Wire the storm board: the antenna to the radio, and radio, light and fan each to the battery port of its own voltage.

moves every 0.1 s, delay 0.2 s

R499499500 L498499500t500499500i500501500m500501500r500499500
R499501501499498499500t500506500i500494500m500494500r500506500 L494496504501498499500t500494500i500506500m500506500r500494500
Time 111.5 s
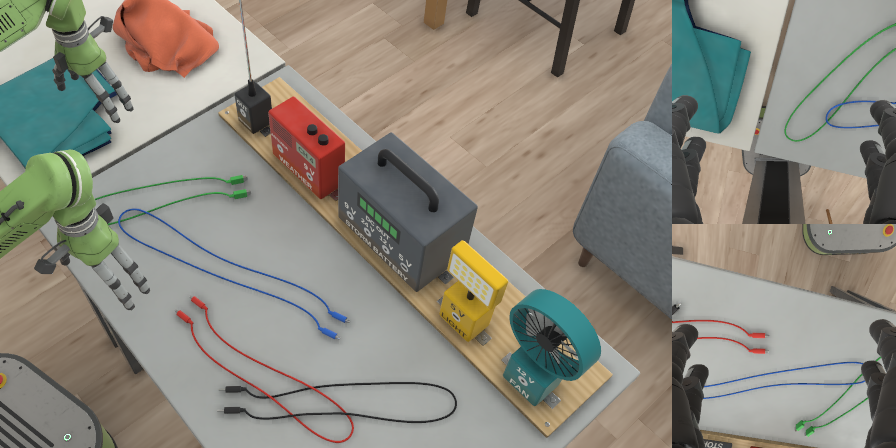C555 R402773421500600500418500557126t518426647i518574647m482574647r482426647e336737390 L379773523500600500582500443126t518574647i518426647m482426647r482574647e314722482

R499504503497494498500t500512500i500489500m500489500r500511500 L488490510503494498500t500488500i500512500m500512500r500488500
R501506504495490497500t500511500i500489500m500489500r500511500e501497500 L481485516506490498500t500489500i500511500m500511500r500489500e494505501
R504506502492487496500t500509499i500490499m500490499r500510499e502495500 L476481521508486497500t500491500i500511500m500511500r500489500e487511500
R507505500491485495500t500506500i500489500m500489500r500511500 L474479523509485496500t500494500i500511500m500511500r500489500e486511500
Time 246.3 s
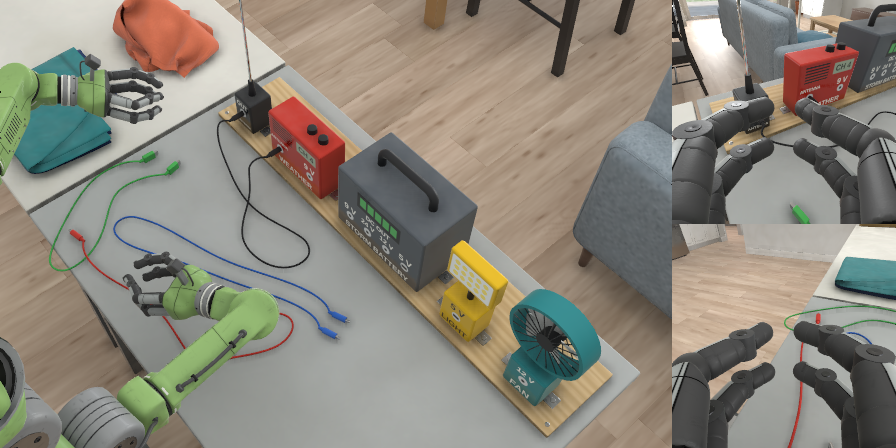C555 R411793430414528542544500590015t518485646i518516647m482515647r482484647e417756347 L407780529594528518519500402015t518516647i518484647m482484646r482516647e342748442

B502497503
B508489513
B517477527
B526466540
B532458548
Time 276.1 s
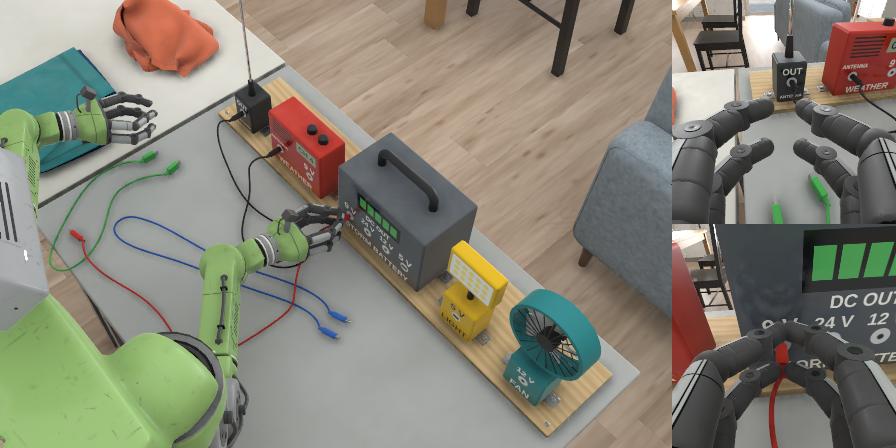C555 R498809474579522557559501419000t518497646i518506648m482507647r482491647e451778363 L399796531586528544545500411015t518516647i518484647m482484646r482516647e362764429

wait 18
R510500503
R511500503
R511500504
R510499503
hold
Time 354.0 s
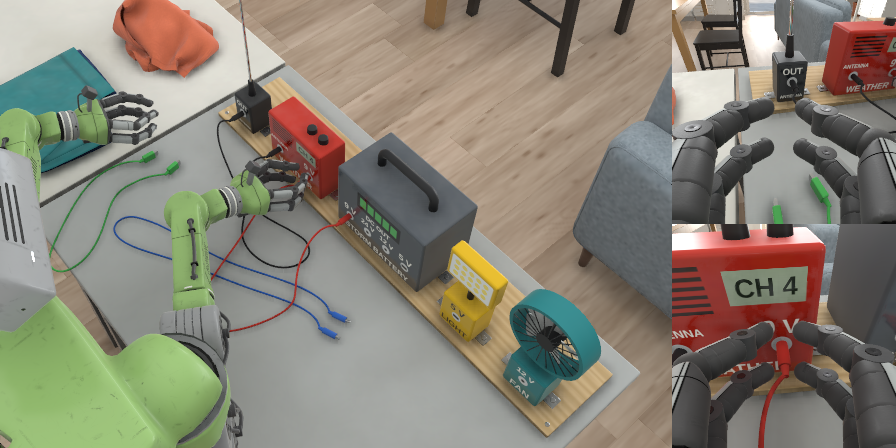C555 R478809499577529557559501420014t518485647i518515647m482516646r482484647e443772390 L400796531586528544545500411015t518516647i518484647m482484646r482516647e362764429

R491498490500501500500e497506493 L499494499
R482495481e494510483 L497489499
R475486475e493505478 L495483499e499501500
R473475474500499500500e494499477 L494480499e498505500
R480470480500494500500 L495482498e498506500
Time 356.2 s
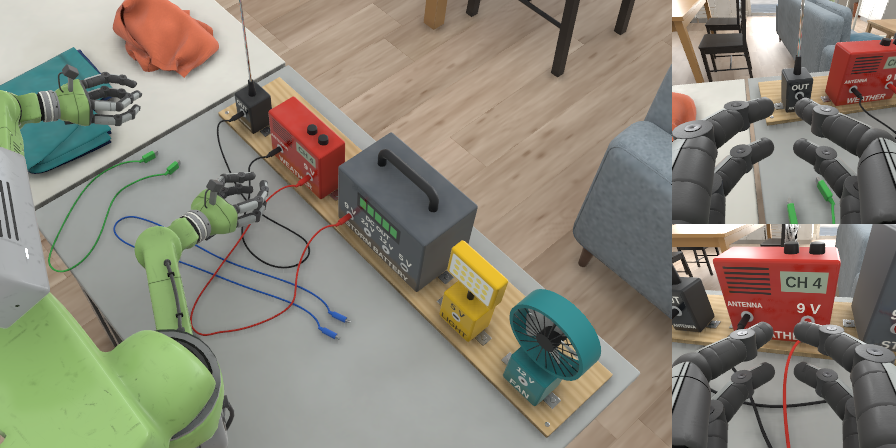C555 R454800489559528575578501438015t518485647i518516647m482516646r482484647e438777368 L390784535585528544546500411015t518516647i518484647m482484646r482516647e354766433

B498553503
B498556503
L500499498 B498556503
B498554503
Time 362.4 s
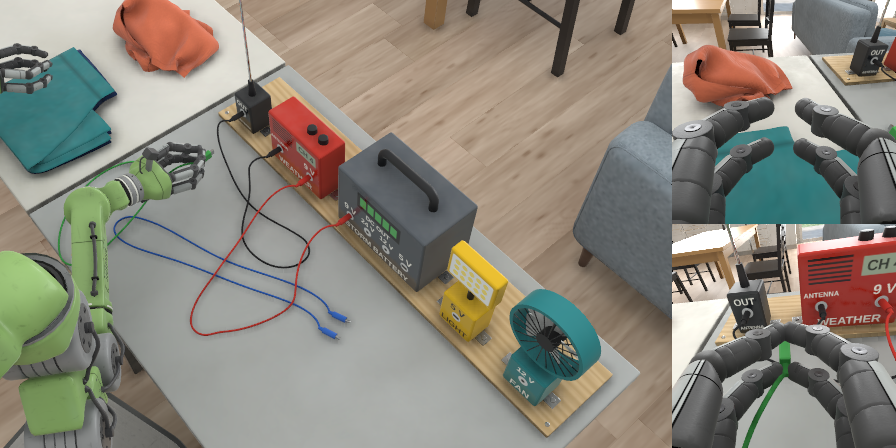C555 R430797506568522570568517429000t518496646i518506646m482509646r482493646e398789385 L339792563584528546548500412015t518516647i518484647m482484646r482516647e306773460

R515487502518500507500
R515488501518499507500
R516489499518498508500
R518490497517498508500
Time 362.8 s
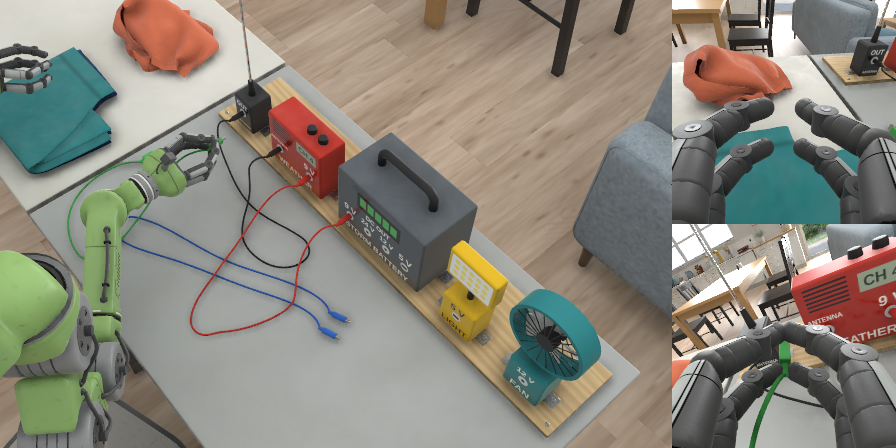C555 R436792507566510574565542437000t518496646i518506646m482509646r482493646e399792383 L339792563584528546548500412015t518516647i518484647m482484646r482516647e306773460

R520493495517498508500
R521495494517497509500
R523496491517497509500
R526498488517497510500
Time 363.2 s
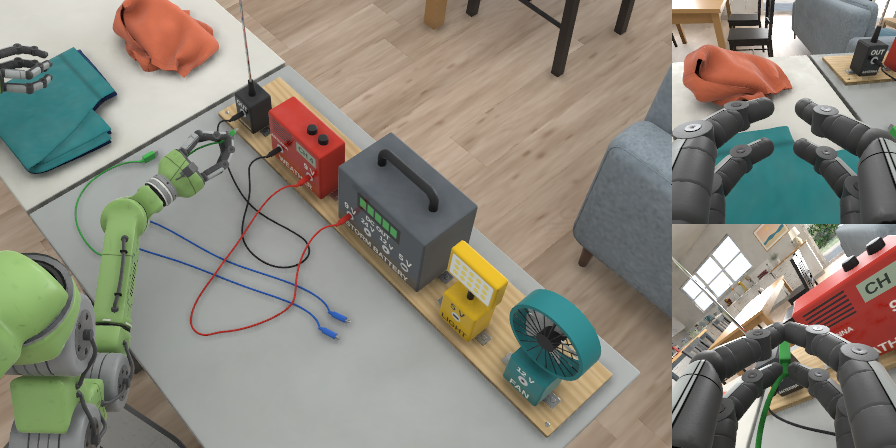C555 R444788506563499578560565453000t518496646i518506646m482509646r482493646e400796380 L339792563584528546548500412015t518516647i518484647m482484646r482516647e306773460

R530501483516496510500
R534503477515496511500
R537506470514497511500
R538509466513498511500
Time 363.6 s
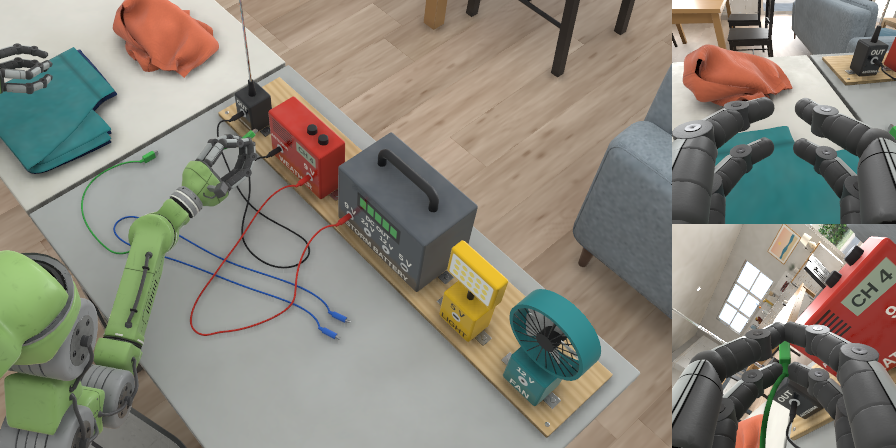C555 R456787501559489580550582474000t518496646i518506646m482509646r482493646e401801375 L339792563584528546548500412015t518516647i518484647m482484646r482516647e306773460

R538511463512499511500
R537512460510500510500
R534512458509500509500
R532512457508501509500
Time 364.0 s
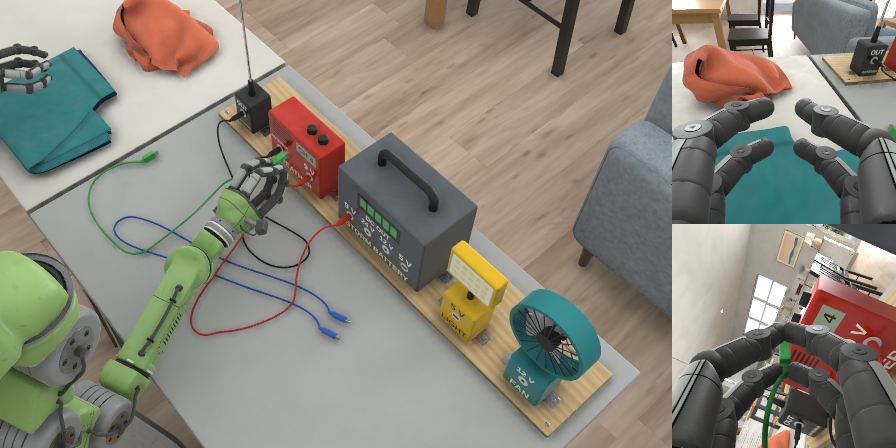C555 R472792486559484579536593492000t518496646i518506646m482509646r482493646e397807369 L339792563585528546548500412015t518516647i518484647m482484646r482516647e306773460

R531511456508501509500
R530510455507501509500
R528509454507501509500
R527508453507501510500
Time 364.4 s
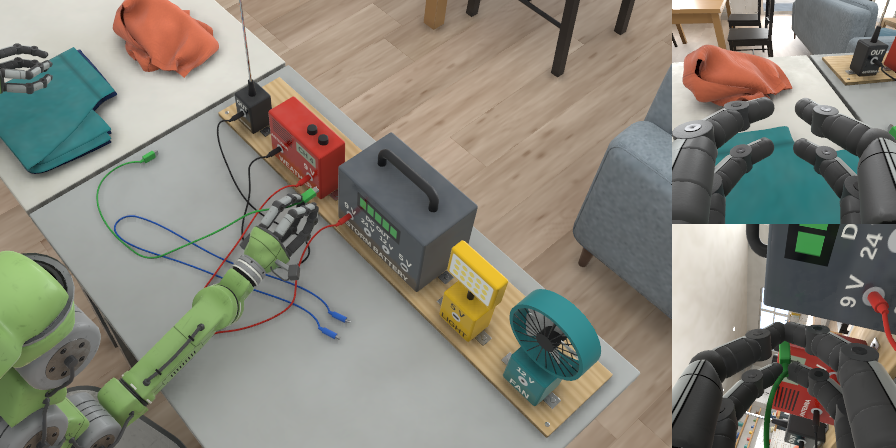C555 R485796470561484578524597501000t518496646i518506646m482509646r482493646e393808366 L339792563584528546548500412015t518516647i518484647m482484646r482516647e306773460

R500500499500500500500
hold
hold
hold
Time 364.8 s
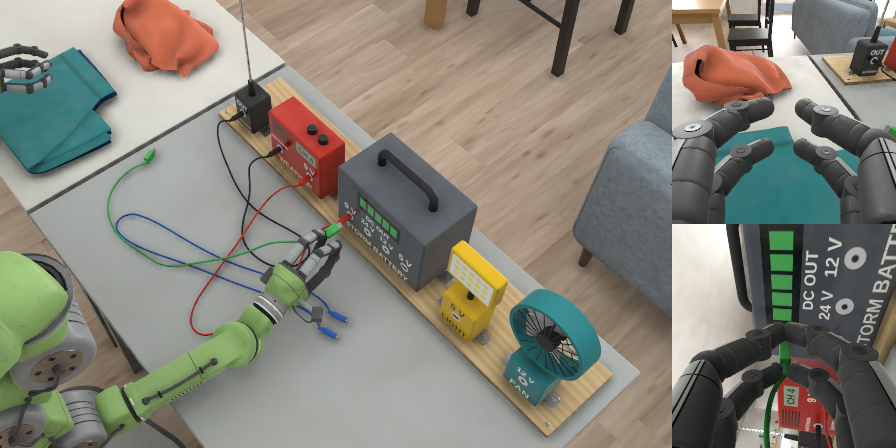C555 R491799460562484577517598507000t518496646i518506646m482509646r482493646e391807366 L339792563584528546548500412015t518516647i518484647m482484646r482516647e306773460

hold
hold
hold
R501499499
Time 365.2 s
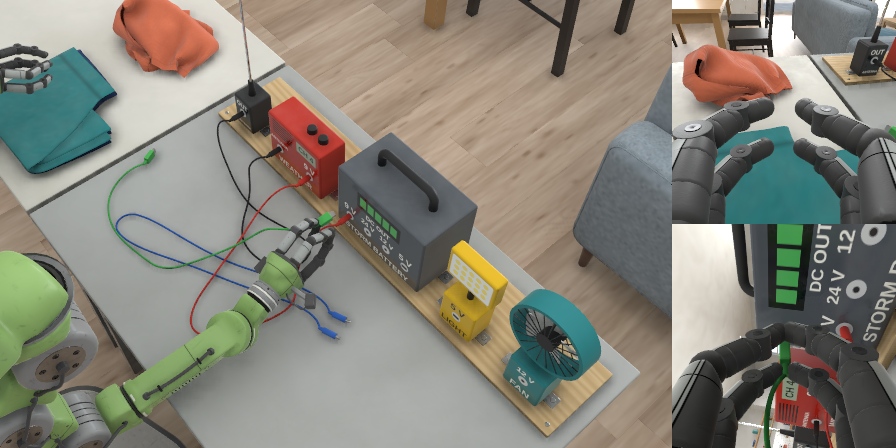C555 R491799460562484577518598506000t518496646i518506646m482509646r482493646e391807366 L339792563584528546548500412015t518516647i518484647m482484646r482516647e306773460

R506497496502498498500
R512495491503495497500
R519495485504493497500
R523496481504492498500
R524500477501494500500
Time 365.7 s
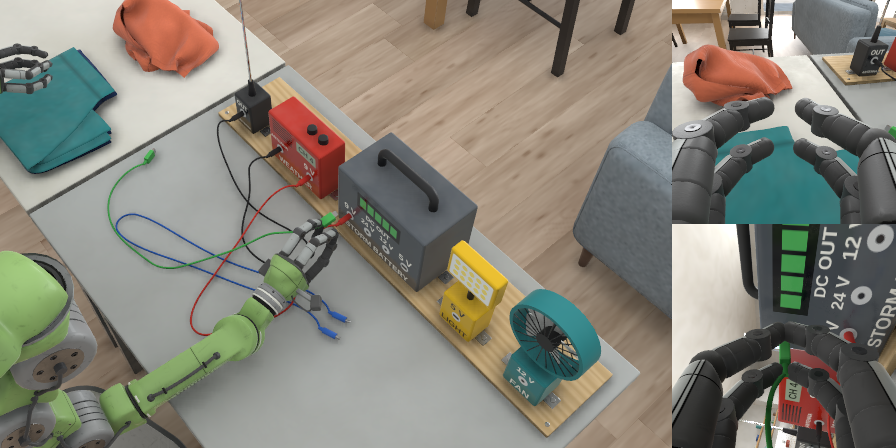C555 R494797459559481578520598509000t518496646i518506646m482509646r482493646e392808368 L339792563584528546548500412015t518516647i518484647m482484646r482516647e306773460

R523505474498497503500
R521509473496499506500
R519512474495501508500
R517514475495502509500
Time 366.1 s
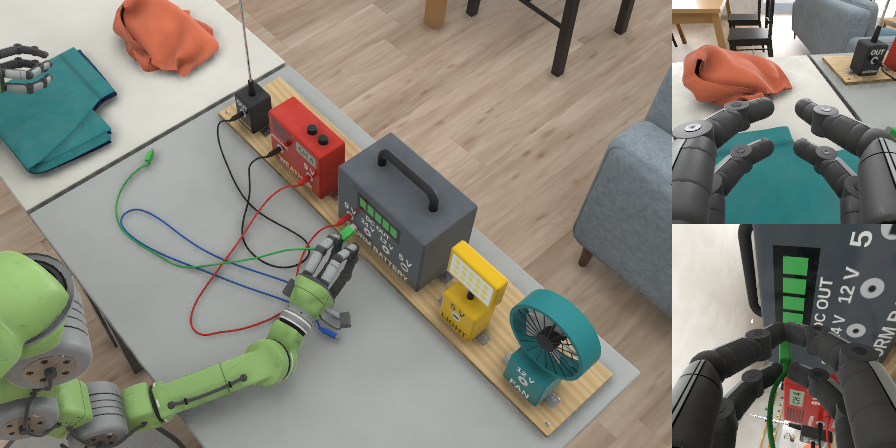C555 R505798448552481583517598512000t518496646i518506646m482509646r482493646e399808373 L339792563584528546548500412015t518516647i518484647m482484646r482516647e306773460

R517516476495502508500
R517518476495501508500
R516518478496500507500
R513515482498500504500
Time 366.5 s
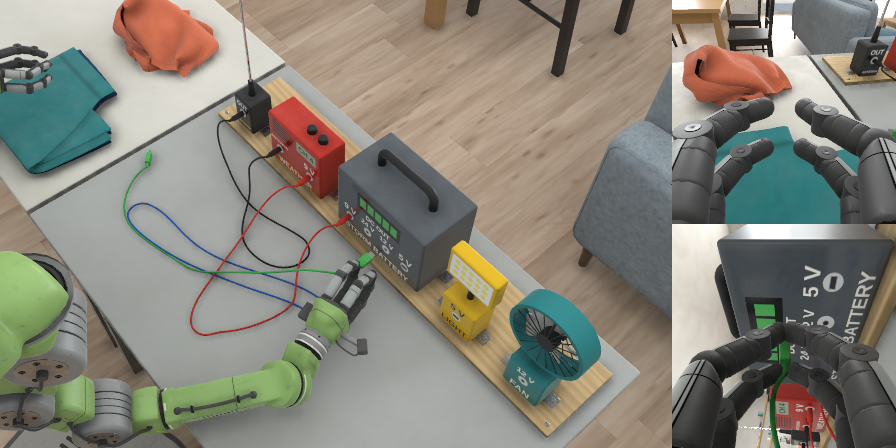C555 R513805437555494583505600504000t518496646i518506646m482509646r482493646e403807373 L339792563584528546548500412015t518516647i518484647m482484646r482516647e306773460

R509511488499501502500
R504506494
R501501498
hold
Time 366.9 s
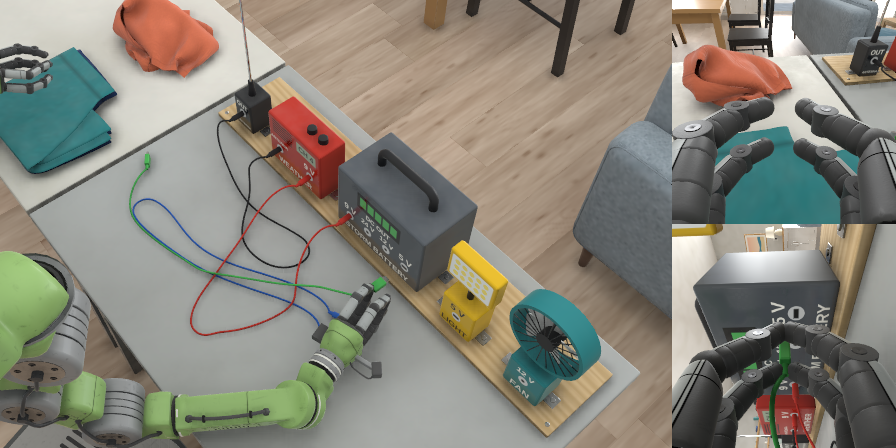C555 R518812431556499583500600501000t518496646i518506646m482509646r482493646e406807373 L339792563584528546548500412015t518516647i518484647m482484646r482516647e306773460

hold
R506502507500499500500t500526483i500462472m500461473r500539472
R512506514500498500500t500528481i500460470m500459471r500540470
R514506517m500459470r500540470
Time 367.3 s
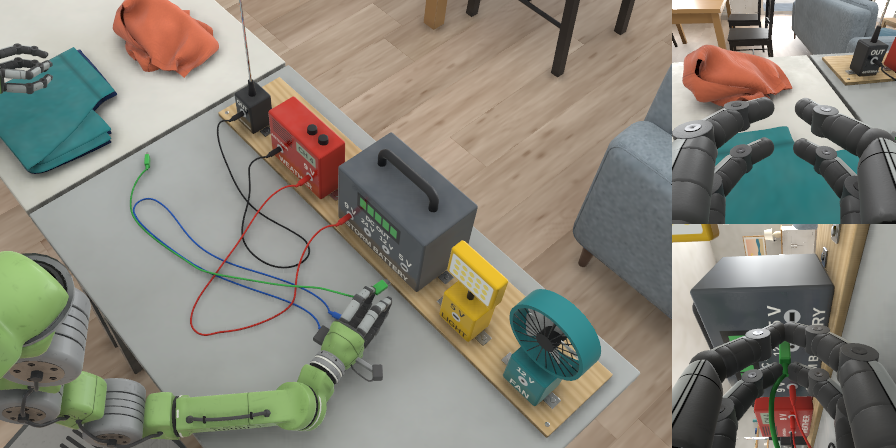C555 R519812432555499583500600501000t518496646i518505646m482508646r482494646e408807373 L339792563584528546548500412015t518516647i518484647m482484646r482516647e306773460

R514504515499499501500
R512501511
R508500507
R506500505
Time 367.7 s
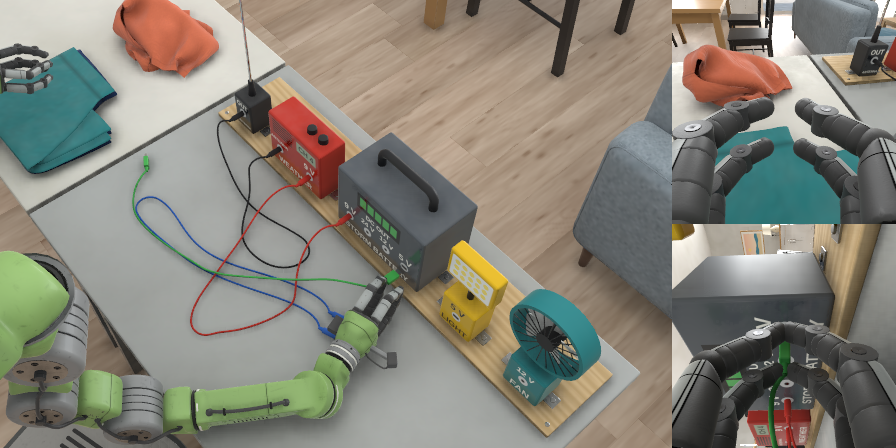C555 R525814439553500584499600500000t518496646i518505646m482508646r482494646e415807375 L339792563584528546548500412015t518516647i518484647m482484646r482516647e306773460

R505499504
R504500502
hold
hold
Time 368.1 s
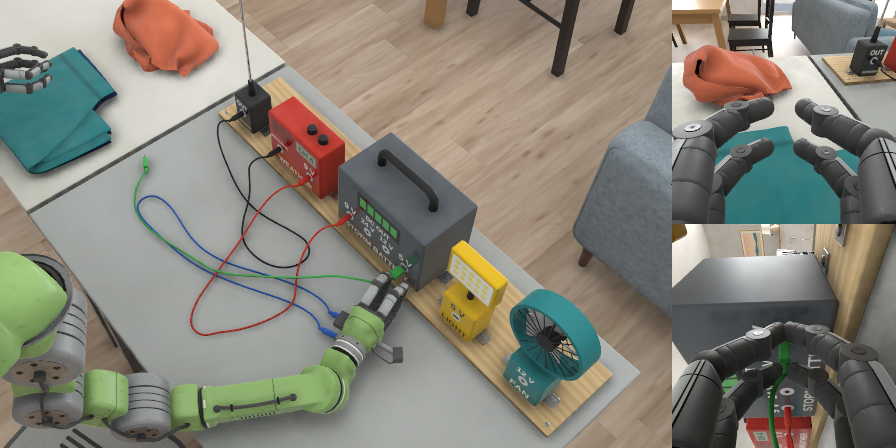C555 R526814440553500585499600500000t518496646i518505646m482508646r482493646e418807375 L339792562585528546548500412015t518516647i518484647m482484646r482516647e306773460

hold
hold
R504501503
R506501504
R507501505
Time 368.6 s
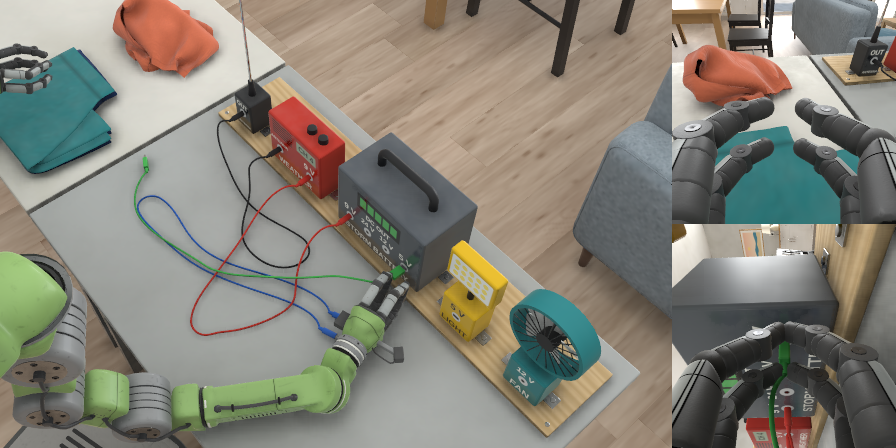C555 R527814440553500585499600500000t518496646i518505646m482508646r482493646e418807376 L339792563585528546548500412015t518516647i518484647m482484646r482516647e306773460

R507501506m500460471
R506501505
hold
R505501503500501500500
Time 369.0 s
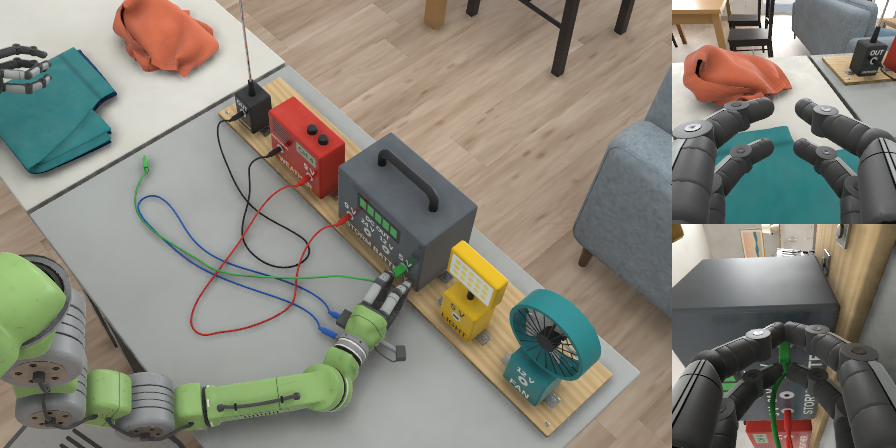C555 R528814441553500585499600500000t518496646i518505646m482508646r482494646e419806376 L339792562585528546548500412015t518516647i518484647m482484646r482516647e306773460

hold
hold
hold
R503501503
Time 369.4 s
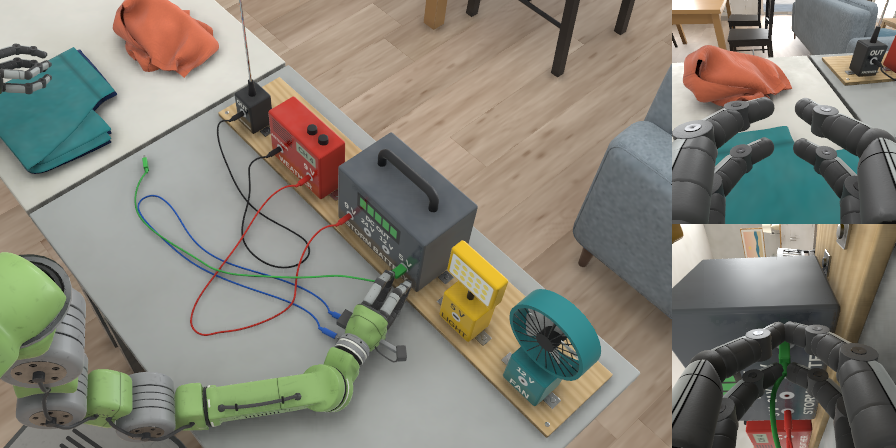C555 R528814441553500585499600501000t518496646i518505646m482508646r482494646e419806376 L338792562585528546548500412015t518516647i518484647m482484646r482516647e306773460

R502501501
R500501501
R500501500
R499501500
R499501499
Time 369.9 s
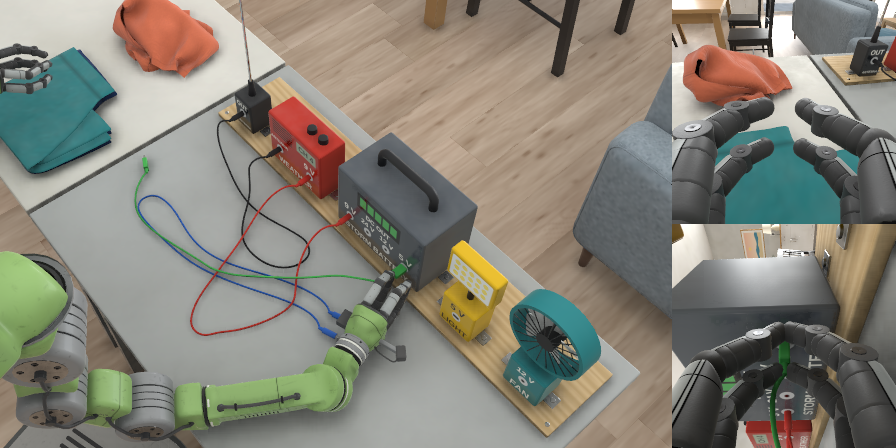C555 R528814441553500585499600501000t518496646i518505646m482508646r482493646e419807376 L339792563584528546548500412015t518516647i518484647m482484646r482516647e306773460

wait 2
Rt500525484i500464474m500463475r500537474
Rt500511492i500480487m500479488r500521487
Rt500495499i500502498m500500498r500500498
Rt500489501i500510501m500508501r500491501
Rm500509501r500492501
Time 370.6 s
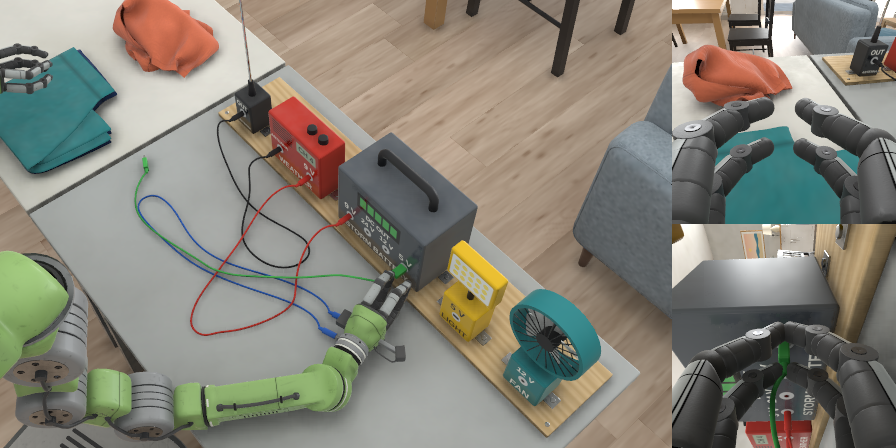C555 R527815441554500584499600501000t518495645i518505645m482508646r482493646e418807376 L339792563584528546548500412015t518516647i518484647m482484646r482516647e306773460

Rr500493501
Rm500503501r500497500
Rm500499500r500500499
Rm500499500r500501500
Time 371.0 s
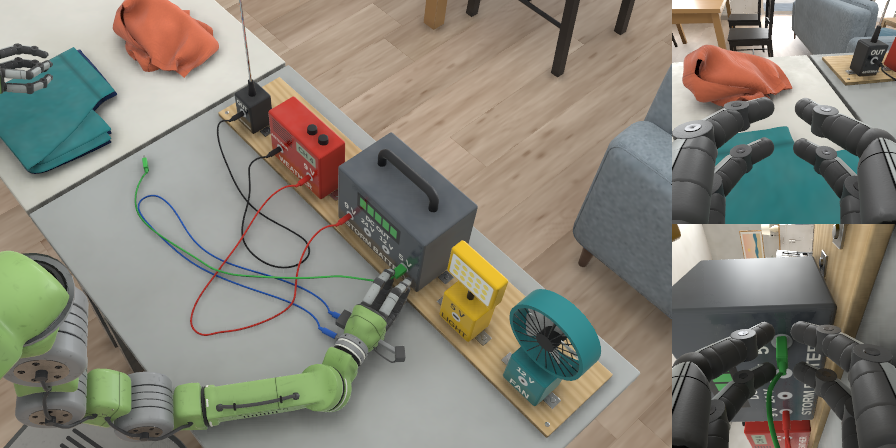C555 R527815441554500584499600500013t518485646i518515647m482516647r482483647e418807376 L339792563584528546548500412015t518516647i518484647m482484646r482516647e306773460

Rr500501500
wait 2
R499499489
R499498477
R496494466
R493488462
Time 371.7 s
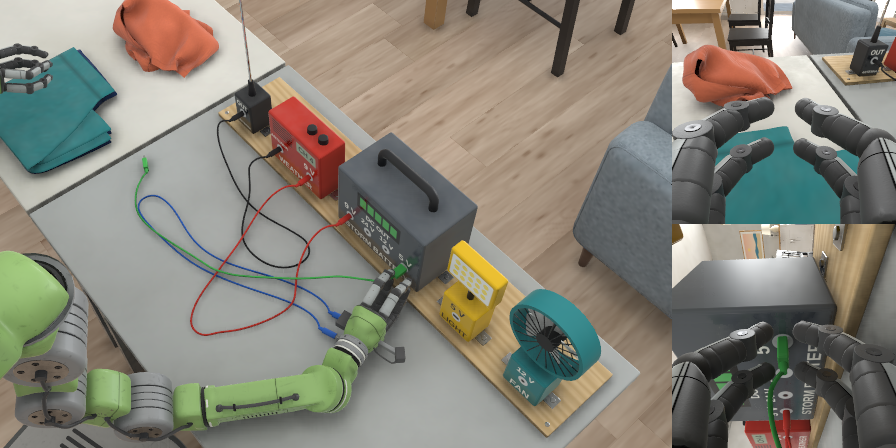C555 R527815440554500584499600500014t518485647i518515647m482516647r482484647e418807375 L339792563584528546548500412015t518516647i518484647m482484646r482516647e306773460

R489478466498500498500
R485468475496500496500
R485465483493500494500
R488467488492499493500
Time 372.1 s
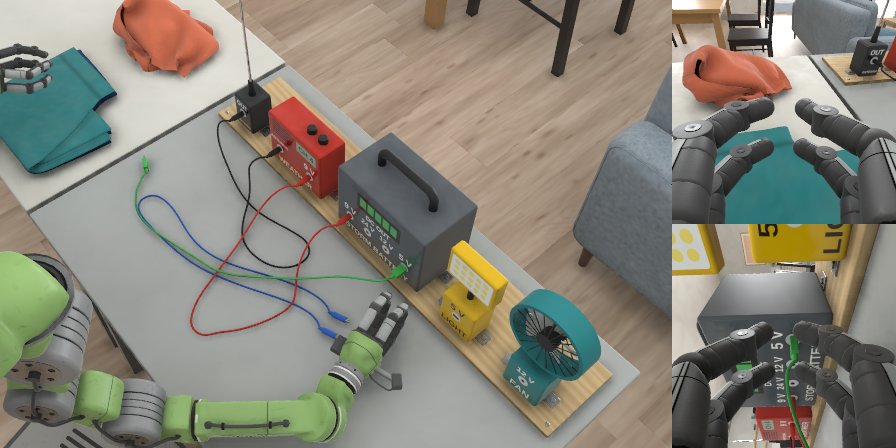C555 R524808424554501584501600498014t518485647i518515647m482516647r482484647e412806372 L339792563584528546548500412015t518516647i518484647m482484646r482516647e306773460

R492475492494499494500
R495484495496500496500
R497491497
hold
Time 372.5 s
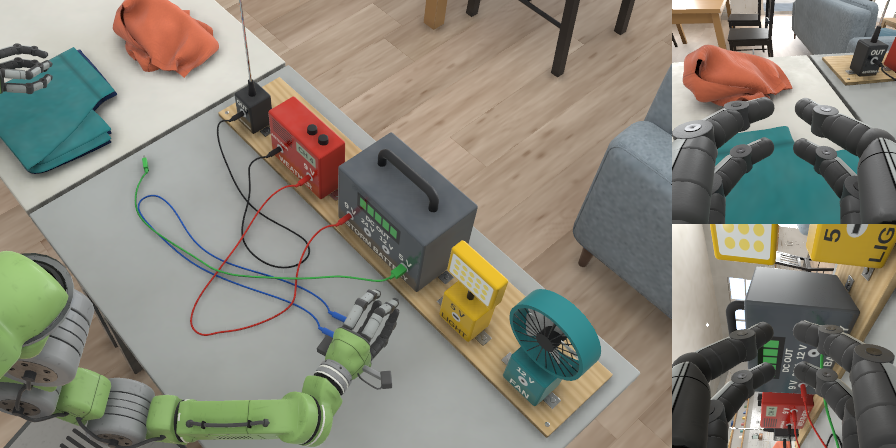C555 R519796419554505584510599488014t518485647i518515647m482516647r482484647e409804372 L339792563584528546548500412015t518516647i518484647m482484646r482516647e306773460

hold
hold
R500499499
R500494499e501494500 L500494499e500495500
R500486499e501485500 L500486499e500486500
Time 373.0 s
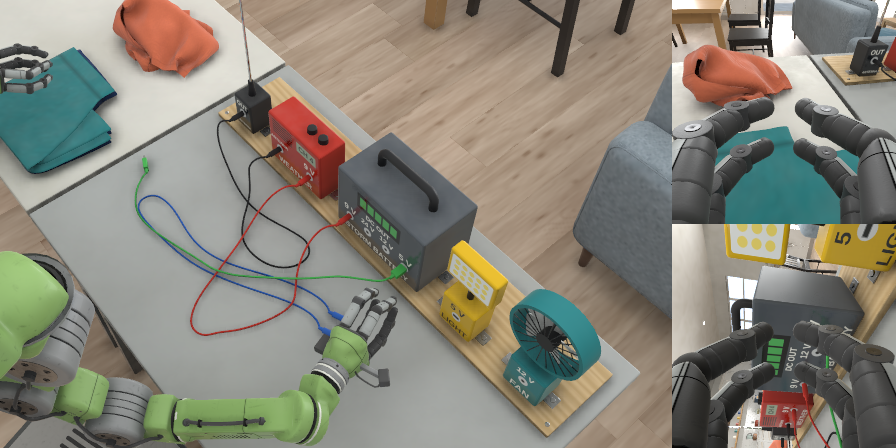C555 R519795419554505584510599487014t518485647i518515647m482516647r482484647e409804372 L339792563584528546548500412015t518516647i518484647m482484646r482516647e306773460

R500480499e500479500 L499479499e500479500
R499478499e500478500 L499478499e500478500
R499481499e500480500 L500480499e500481500
R500488499e501487500 L500487499e500488500
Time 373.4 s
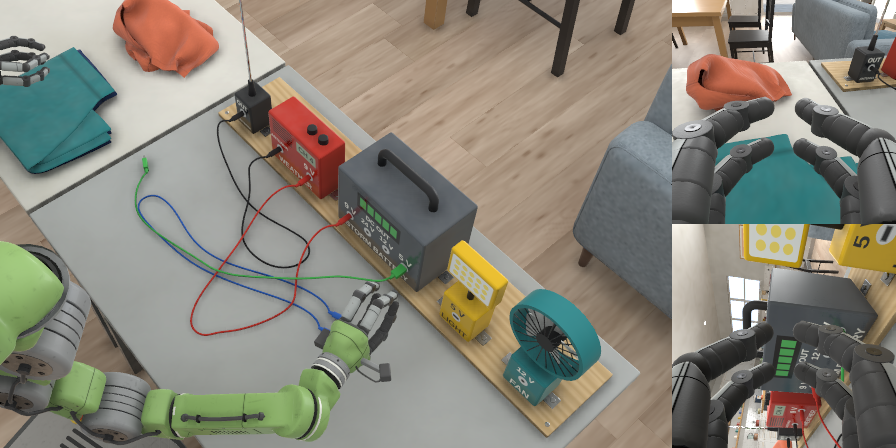C555 R519788419554505584510599487014t518485647i518515647m482516647r482484647e409798372 L339785563584528546548500412015t518516647i518484647m482484646r482516647e306768460

hold
hold
hold
hold
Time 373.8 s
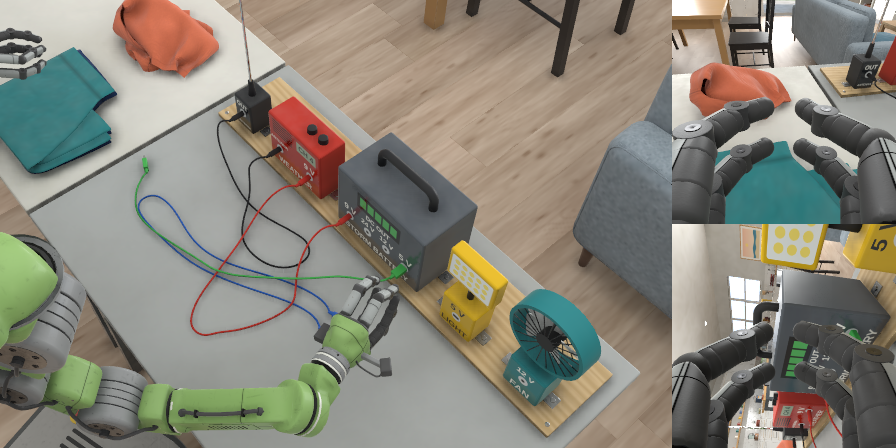C555 R519784419554505584510599487014t518485647i518515647m482516647r482484647e409793372 L339781563584528546548500412015t518516647i518484647m482484646r482516647e306762460

hold
B498497497
B492487485
B484473470
B478463459
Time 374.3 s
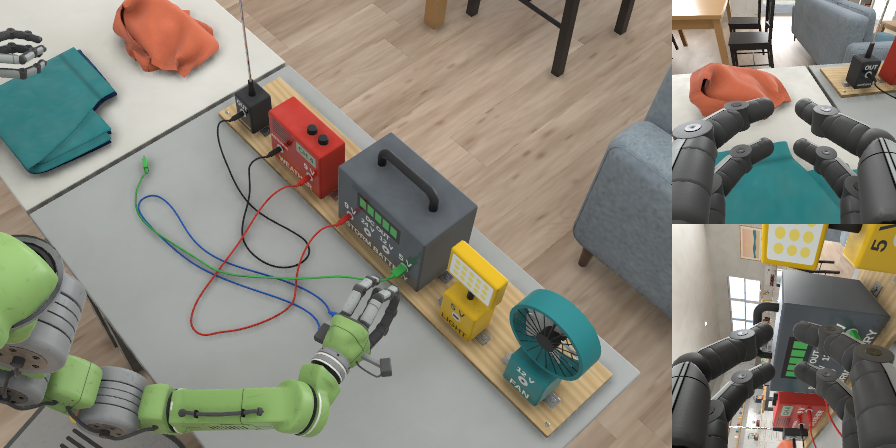C555 R519784418554505584510599487014t518485647i518515647m482516647r482484647e409793371 L339781563585528545547500412015t518516647i518484647m482484646r482516647e307762459

B477460456
B480465462
B487478476
hold
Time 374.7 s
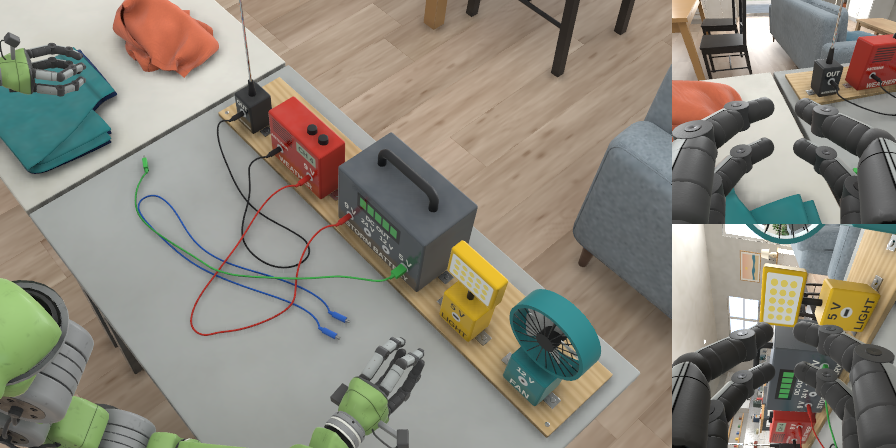C555 R531784378564505576508599487014t518485647i518515647m482516647r482484647e416793344 L371780544590528535536500407015t518516647i518484647m482484646r482516647e327762445

R494495509
hold
hold
hold
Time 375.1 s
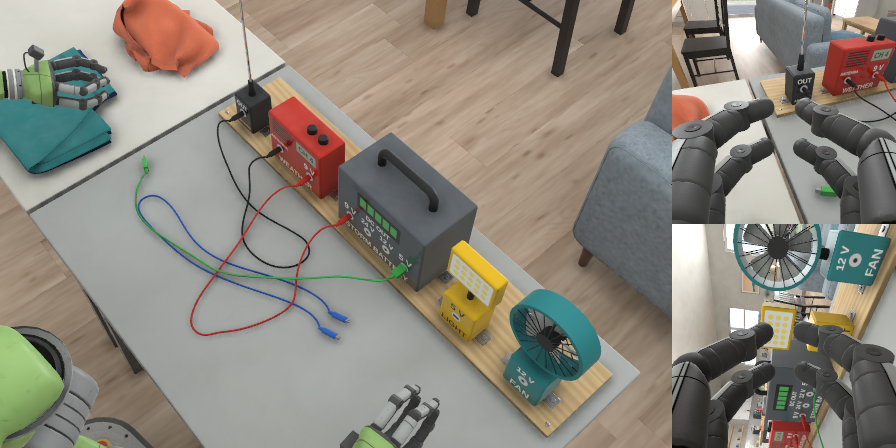C555 R531783371566505575509599486014t518485647i518515647m482516647r482484647e416792342 L376782541591528532534499406015t518516647i518484647m482484646r482516647e328762445

hold
hold
hold
hold
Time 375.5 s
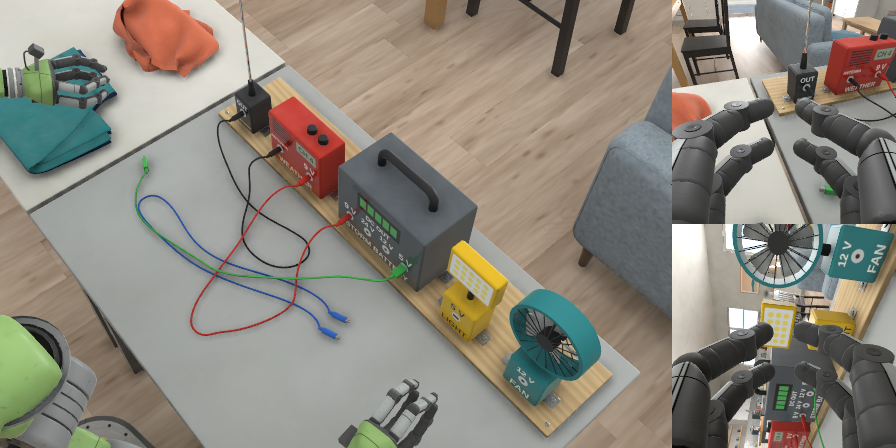C555 R532784370566505575508599486014t518485647i518515647m482516647r482484647e417793342 L377781540590528532534500406015t518516647i518484647m482484646r482516647e329762444

hold
R490501509500499499500
R480502519499498498500
R471503529498494495500
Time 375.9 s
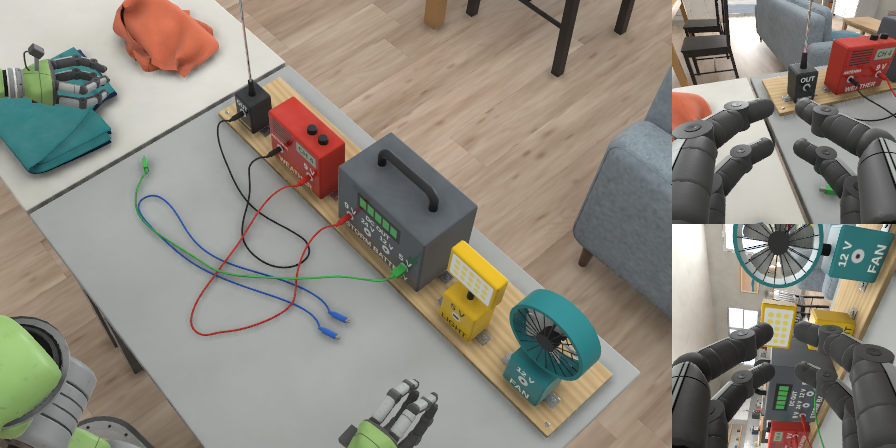C555 R532784371566505575508599486014t518485647i518515647m482516647r482484647e417793342 L377781541591528532534500406015t518516647i518484647m482484646r482516647e329762444

R466503536497490491500
R464505538497487490500
R465506537497485489500
R467505536497484489500
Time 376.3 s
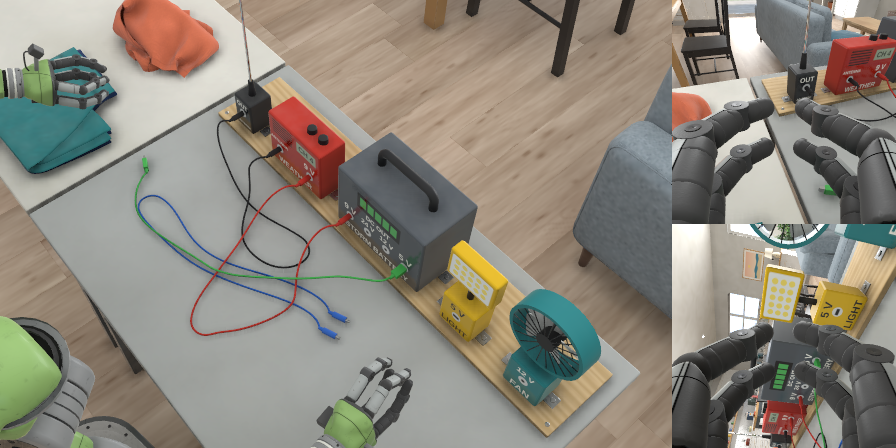C555 R518785385559502581519597483014t518485647i518515647m482516647r482484647e405794344 L376781541590528532534500406015t518516647i518484647m482484646r482516647e329762444

R468504535498483489500
R469504534498483489500
R469504533498483489500
R469504533498483490500
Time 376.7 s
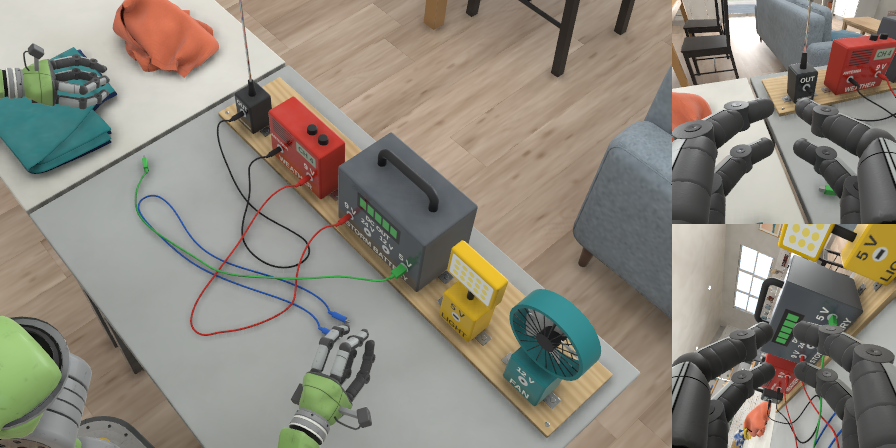C555 R503787401539498592538591486014t518485647i518515647m482516647r482484647e403795344 L377781541591528532534500406015t518516647i518484647m482484646r482516647e329762444

R469504533499483490500
R469504534499483489500
R469504534499483489500
R468504536500483489500
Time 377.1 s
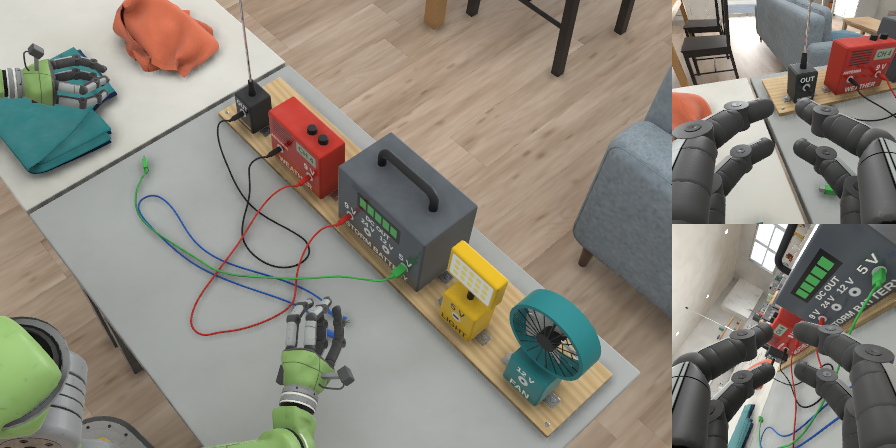C555 R489789416515496599555584495014t518485647i518515647m482516647r482484647e404796343 L377781541591528532534500406015t518516647i518484647m482484646r482516647e329762444

R467504537500484488500
R465504538500485488500
R464504539500486488500
R464504539500488487500
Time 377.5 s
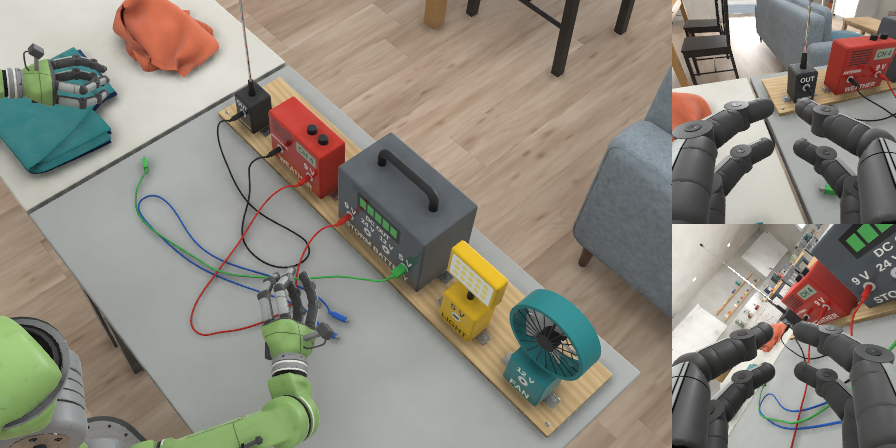C555 R474791433491496599568573509014t518485647i518515647m482516647r482484647e408797344 L377781541590528532534500406015t518516647i518484647m482484646r482516647e329762444

R464504539501490487500
R464504539501493488500
R463504540500494488500
R463504540500496488500
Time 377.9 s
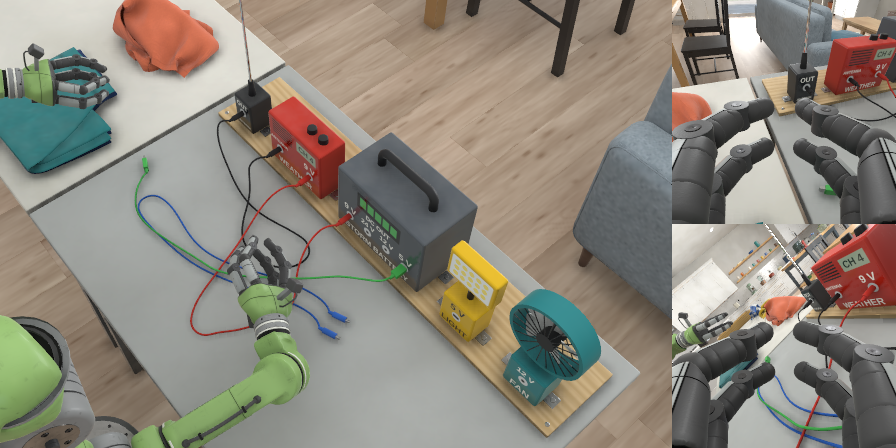C555 R458793450474499597578559522014t518485647i518515647m482516647r482484647e411798346 L377781541590528532534500406015t518516647i518484647m482484646r482516647e329762444

R463504539500498488500
R463504538500499487500
R463503539500500487500
R463504539499501488500
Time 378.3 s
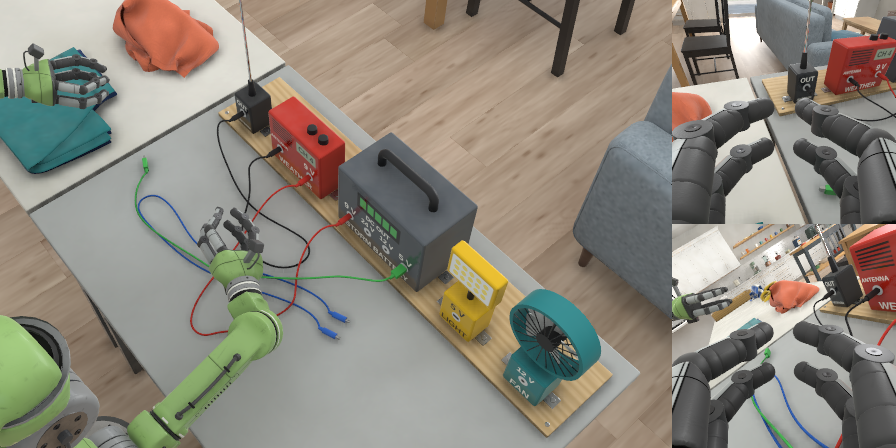C555 R443795465469503595585546526014t518485647i518515647m482516647r482484647e411798348 L376781541590528532534500406015t518516647i518484647m482484646r482516647e329762444

R463504539498502488500
R463503539498502488500
R463502539498502488500
R463503540497502488500
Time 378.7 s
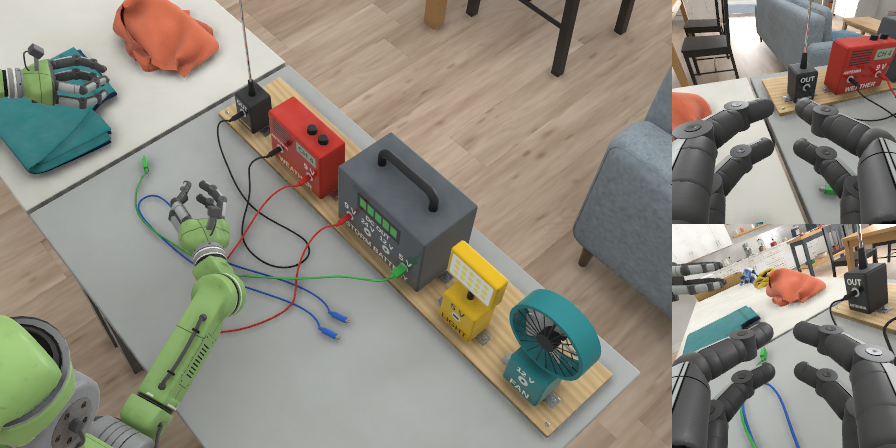C555 R425797485472511595593528524014t518485647i518515647m482516647r482484647e412797356 L376781541590528532534500406015t518516647i518484647m482484646r482516647e329762444

R463503540497501488500
R463503539496499488500
R463504538496498489500
R465507537497498491500
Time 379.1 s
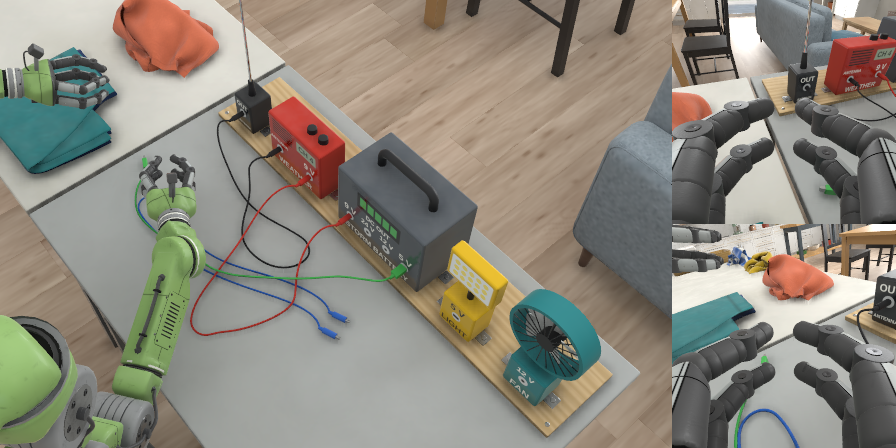C555 R411799500476518595597514522014t518485647i518515647m482516647r482484647e412794365 L376781541590528532534500406015t518516647i518484647m482484646r482516647e329762444

R469511533497499493500
R481514521498499496500
R492515509499500498500
R498509501
